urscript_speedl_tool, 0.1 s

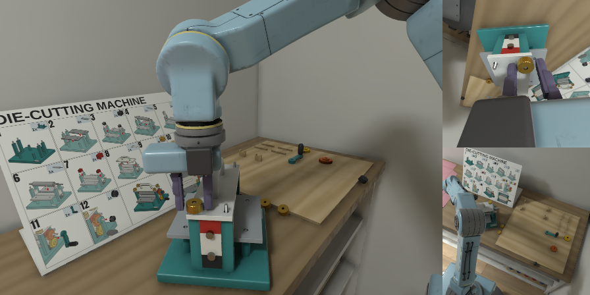R -31 192 330, 0 100 0, -100 0 -3, 30. Base. Camera 336, -1 32 95, 100 3 0

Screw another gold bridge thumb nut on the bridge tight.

speedl(in_tool([-0.024, 0.005, 0.003, 0.02, -0.02, -1.64]), a=5)
rq_move(150)
set_base([0.000, 0.000, 0.00])
